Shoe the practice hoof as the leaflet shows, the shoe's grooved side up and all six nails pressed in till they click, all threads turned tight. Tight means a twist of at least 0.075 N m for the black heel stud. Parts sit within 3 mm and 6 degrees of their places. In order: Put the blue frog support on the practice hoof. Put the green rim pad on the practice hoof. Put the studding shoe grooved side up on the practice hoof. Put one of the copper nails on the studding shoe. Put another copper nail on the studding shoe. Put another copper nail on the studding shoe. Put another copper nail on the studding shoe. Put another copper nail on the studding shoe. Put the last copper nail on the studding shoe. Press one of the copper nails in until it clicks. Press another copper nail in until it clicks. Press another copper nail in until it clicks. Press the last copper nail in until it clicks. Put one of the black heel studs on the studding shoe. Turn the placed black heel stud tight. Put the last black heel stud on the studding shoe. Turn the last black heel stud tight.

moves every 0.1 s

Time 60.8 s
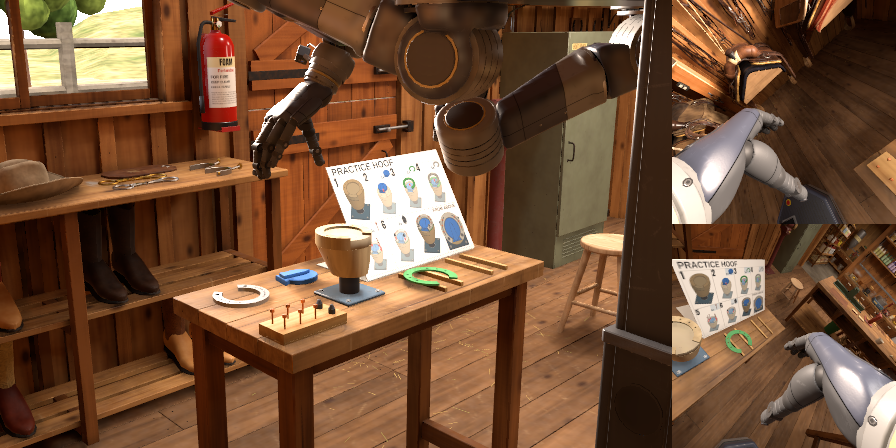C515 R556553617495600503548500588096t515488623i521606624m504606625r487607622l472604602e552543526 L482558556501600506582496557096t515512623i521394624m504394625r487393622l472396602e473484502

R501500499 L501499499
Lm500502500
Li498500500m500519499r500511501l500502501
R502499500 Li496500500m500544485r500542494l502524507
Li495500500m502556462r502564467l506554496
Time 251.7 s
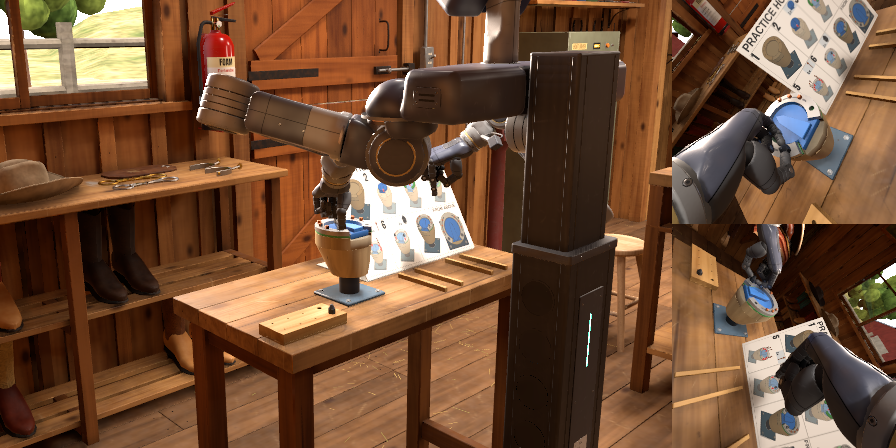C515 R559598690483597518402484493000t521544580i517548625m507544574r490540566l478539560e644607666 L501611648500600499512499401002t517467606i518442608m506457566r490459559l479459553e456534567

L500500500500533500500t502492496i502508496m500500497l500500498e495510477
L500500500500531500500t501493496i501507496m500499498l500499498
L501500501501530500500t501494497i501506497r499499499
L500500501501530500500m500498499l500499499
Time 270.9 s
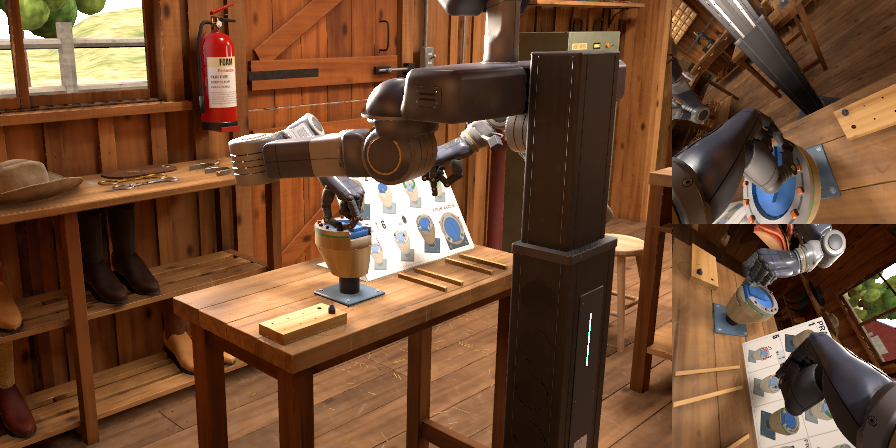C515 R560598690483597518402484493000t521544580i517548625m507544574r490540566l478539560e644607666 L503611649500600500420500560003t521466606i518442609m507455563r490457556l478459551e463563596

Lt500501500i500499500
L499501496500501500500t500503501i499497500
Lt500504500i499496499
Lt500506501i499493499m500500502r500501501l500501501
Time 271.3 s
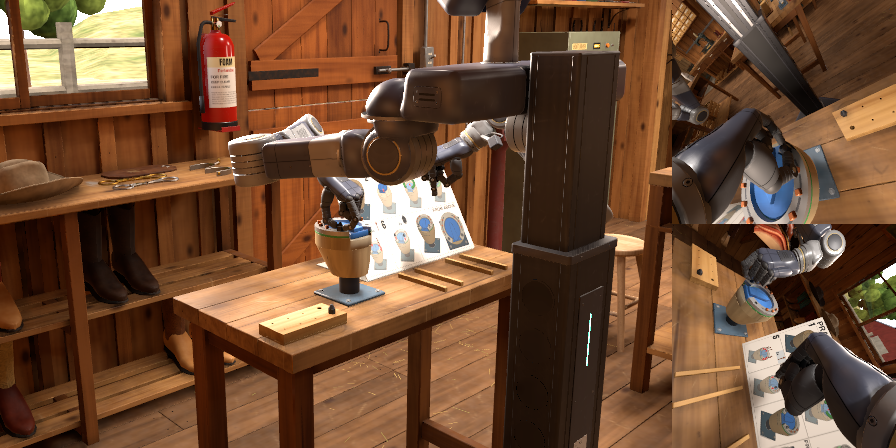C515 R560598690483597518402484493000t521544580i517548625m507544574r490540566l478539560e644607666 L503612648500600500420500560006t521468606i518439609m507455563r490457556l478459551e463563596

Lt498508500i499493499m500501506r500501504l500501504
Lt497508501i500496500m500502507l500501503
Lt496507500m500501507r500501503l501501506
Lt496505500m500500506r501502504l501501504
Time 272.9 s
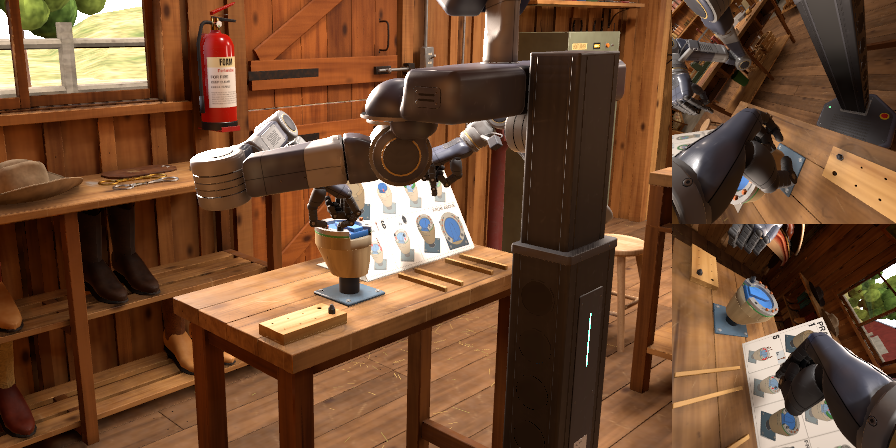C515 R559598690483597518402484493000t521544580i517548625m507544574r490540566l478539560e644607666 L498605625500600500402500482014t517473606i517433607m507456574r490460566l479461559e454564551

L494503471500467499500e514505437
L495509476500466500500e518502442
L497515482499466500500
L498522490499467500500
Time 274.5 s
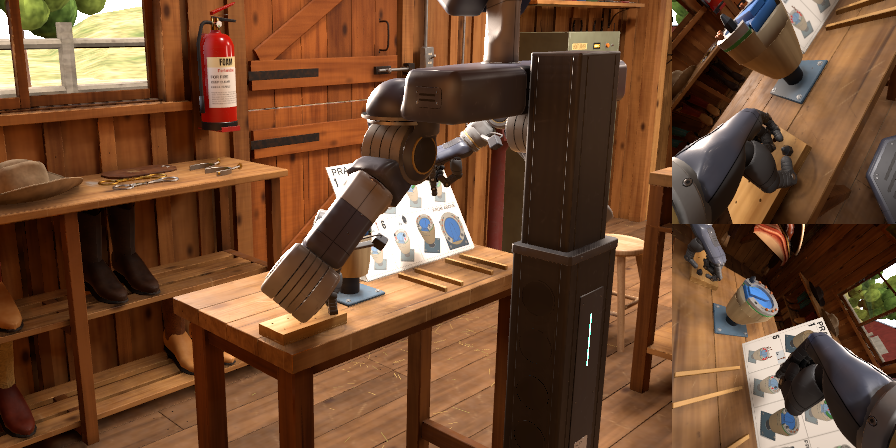C515 R559598690483597518402484493000t521544580i517548625m507544574r490540566l478539560e644607666 L497647614501600500522500402014t517473606i517433607m507456574r490460566l479461559e488594511

hold
hold
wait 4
L500499500
hold
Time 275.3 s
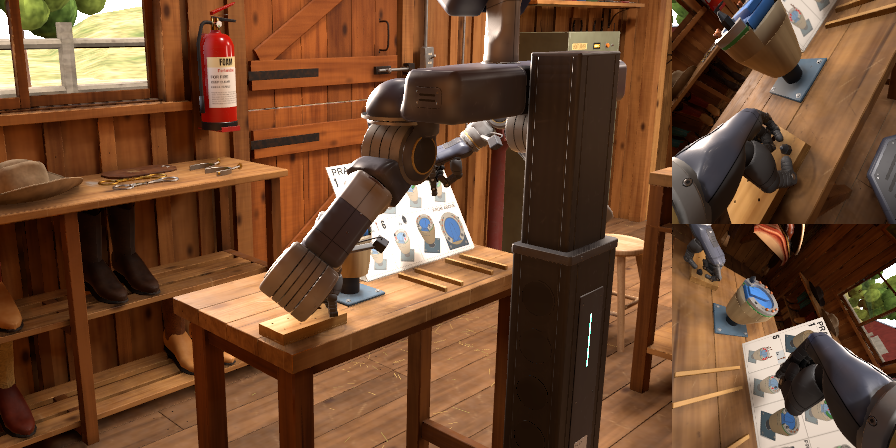C515 R560598690483597518402484493000t521544580i517548625m507544574r490540566l478539560e644607666 L496647613500600500522500402014t517473606i517433607m507456574r490460566l479461559e487594510

L501500500
L501500500
hold
Li500502500
Lt500497500i500504500
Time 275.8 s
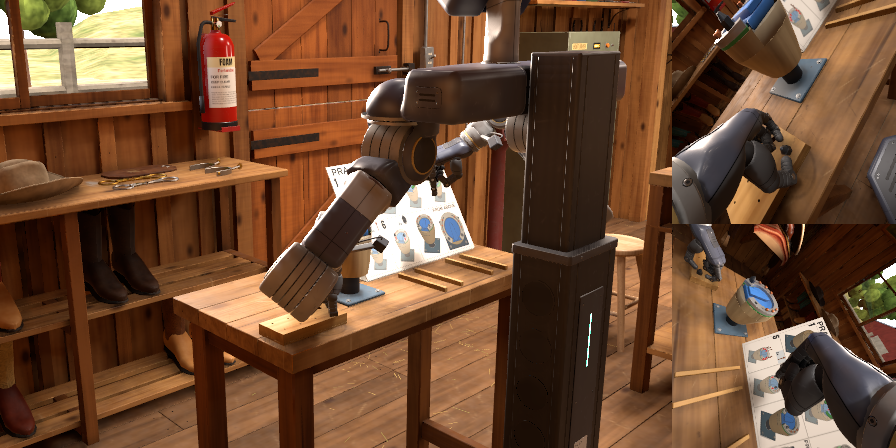C515 R560598690483597518402484493000t521544580i517548625m507544574r490540566l478539560e644607666 L496647614500600500522500402013t517473606i517434607m507456574r490460566l479461559e487594511

Li500504500
Lt501496500i501504500
Li501504500
Lt500497500i500504500
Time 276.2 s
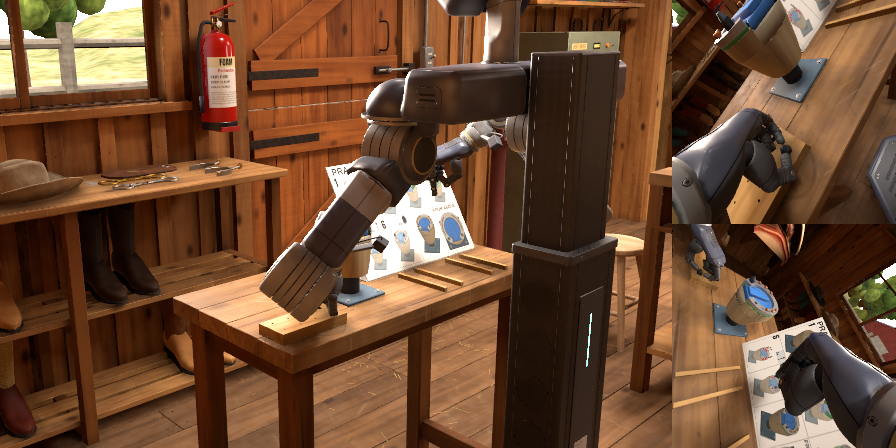C515 R560598690483597518402484493000t521544580i517548625m507544574r490540566l478539560e644607666 L496647614500600500522500402006t518469606i518439607m507456574r490460566l479461559e487594511

Li500504500
Lt500502500i500504500
Li500505500
Lt500499499i500501499
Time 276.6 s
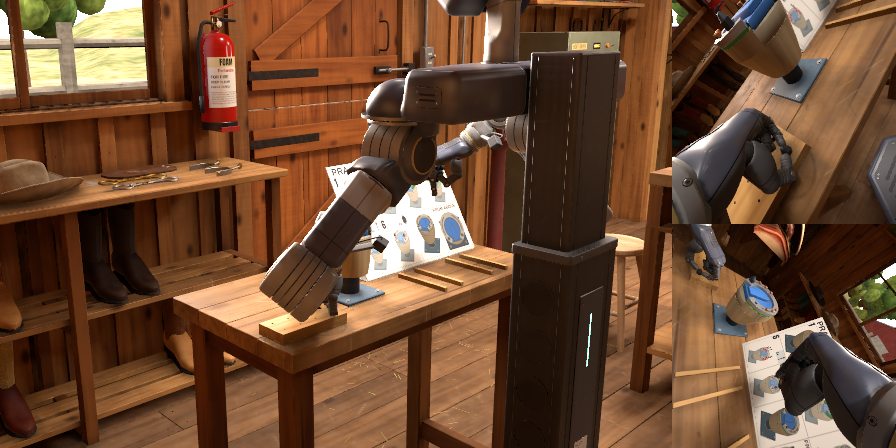C515 R559598690483597518402484493000t521544580i517548625m507544574r490540566l478539560e644607666 L496647614500600500522500402006t517471606i518443608m507456574r490460566l479461559e487594511

Lt501494498i501502498m500500499r500500498l500500499
Lt501491497i501504497m500500497r500500497l500500497
Li501506497l501500497
Lt500493497i501508496m500500497r500500497
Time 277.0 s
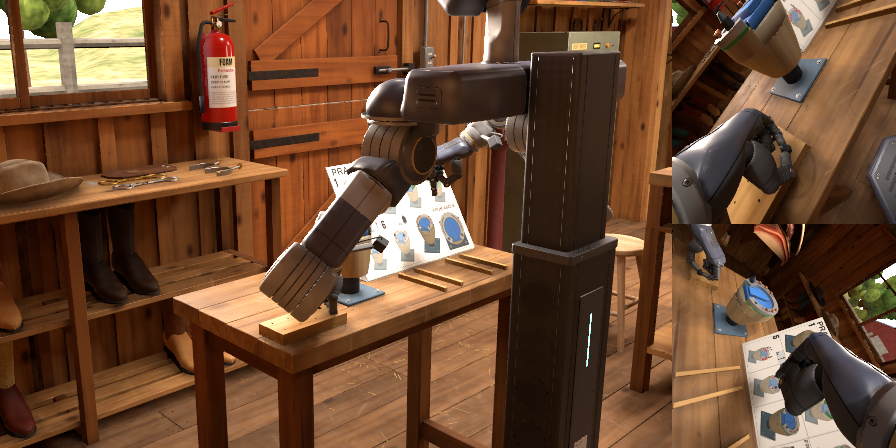C515 R560598690483597519402484493000t521544580i517548625m507544574r490540566l478539560e644607666 L496647614500600500522500402003t518467606i518442607m507456571r490460563l479461557e487594511

Lm500500497r500500497l501499498
Lm500500497l500500498
Lm500500497r500500497l500500498
Lm500500497l500500498
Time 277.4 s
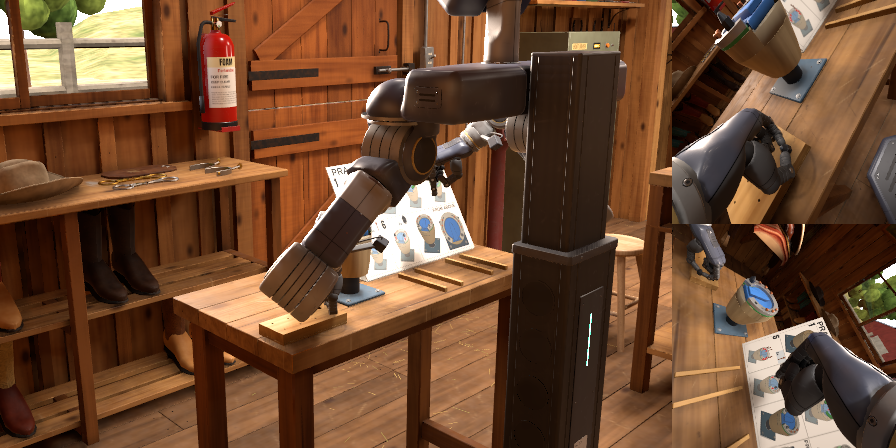C515 R559598690483597518402484493000t521544580i517548625m507544574r490540566l478539560e644607666 L496647614500600500522500402003t518467606i518442608m507456567r491460560l479461554e487594511

L500499500m500500497r500500497l500499498
L500490500
L500477500m500500497r499499498l500499498
L500462499
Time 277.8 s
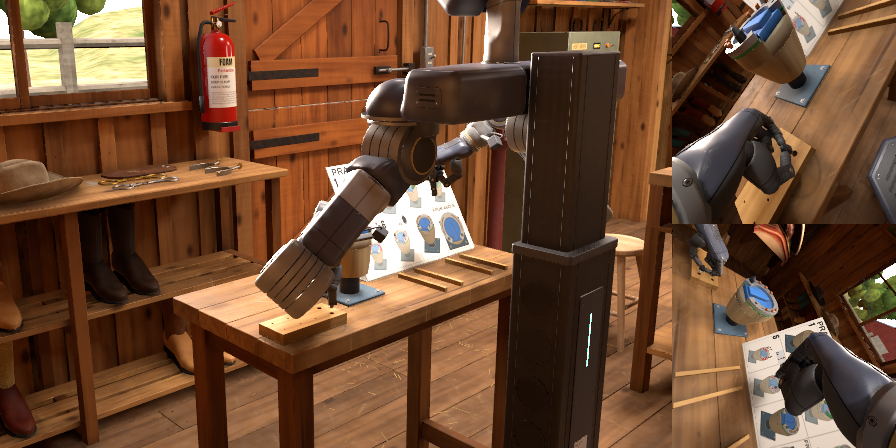C515 R559598690483597518402484493000t521544580i517548625m507544574r490540566l478539560e644607666 L496640614500600500522500402002t518467606i518442608m507456564r490459557l479459552e486593511

L501450499
L502444502m500499499r500499499l500499499
L504443506
L508451517e459490552
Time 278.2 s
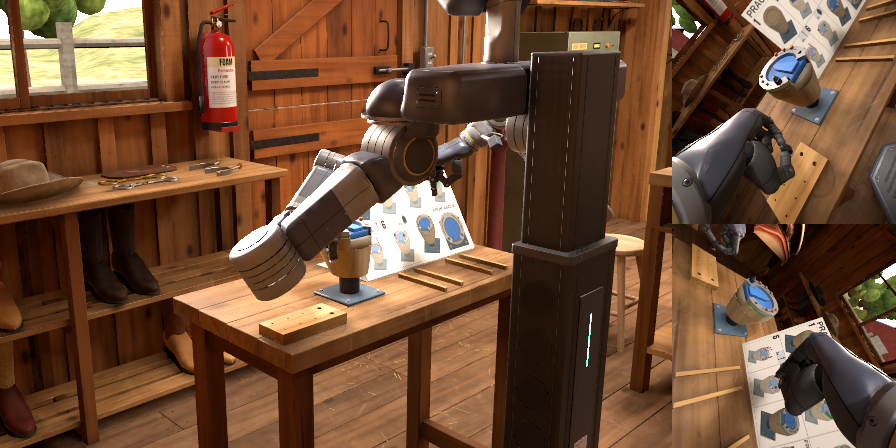C515 R559598690483597519402484493000t521544580i517548625m507544574r490540566l478539560e644607666 L497615616500600500522500402003t518467606i518442608m507455563r490458556l478458551e475589519

L513462529r500498499e456486571
L519472540e462484583
L523482549e475484588
L525491553e490486584
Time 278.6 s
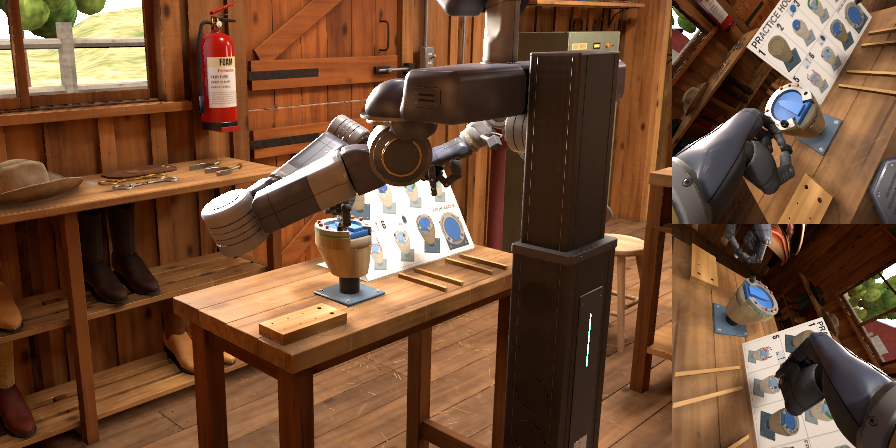C515 R559598690483597519402484493000t521544580i517548625m507544574r490540566l478539560e644607666 L505605635500600500522499402003t518467606i518442608m507455563r490457556l478458551e458582553

L526496554e501489575
L525499552e509491565
L523500548501500500500e513493554
L517503536e512496537
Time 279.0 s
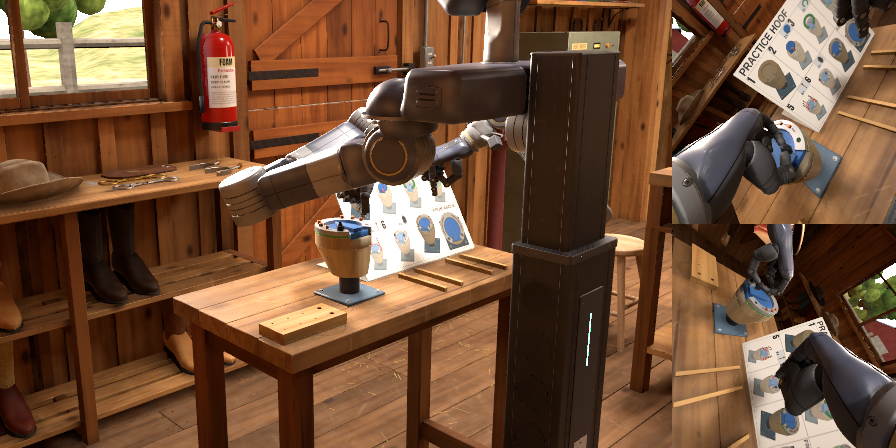C515 R560598690483597518402484493000t521544580i517548625m507544574r490540566l478539560e644607666 L515604658500600499522499403003t518467606i518442608m507455563r490457556l478458551e461578584

L509508521
L504509508
L501505501
hold
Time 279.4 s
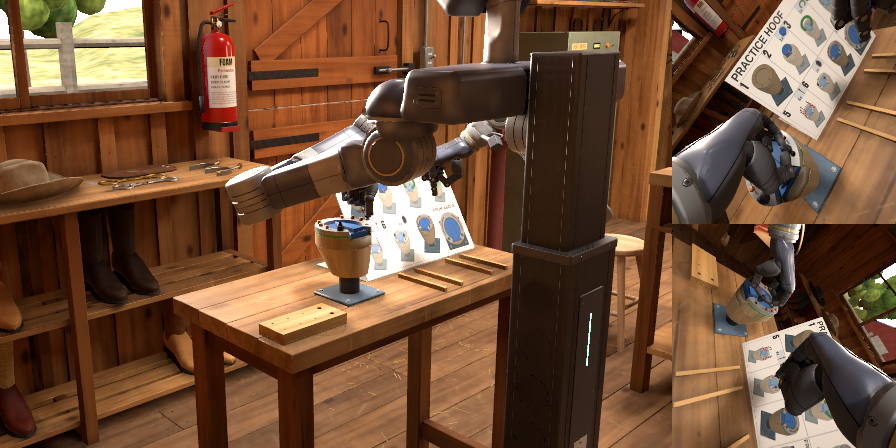C515 R560598690483597518402484493000t521544580i517548625m507544574r490540566l478539560e644607666 L516607662500600500522500402003t518467606i518442608m507455563r490457556l478458551e463578589

hold
hold
hold
L501503498
L501506497
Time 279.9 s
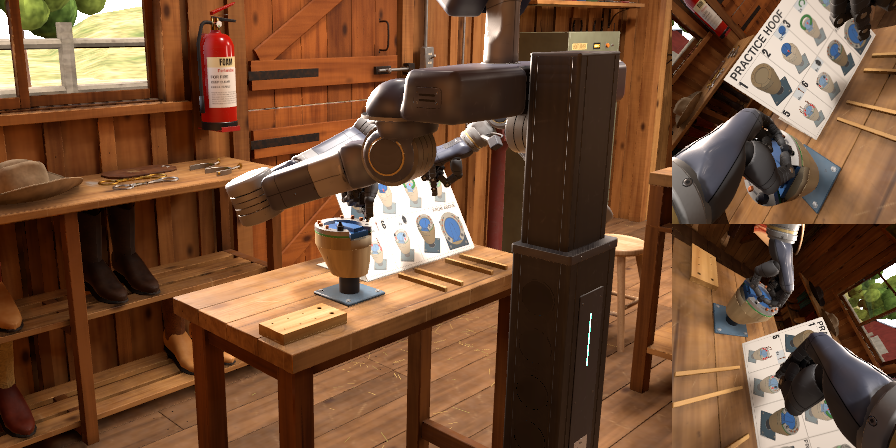C515 R560598690483597518402484493000t521544580i517548625m507544574r490540566l478539560e644607666 L516609662500600500522500402003t518467606i518442608m507455563r490457556l478458551e463579588

L500507498
L500505499500501500500
L500502499500509500500
L500502499500519500500
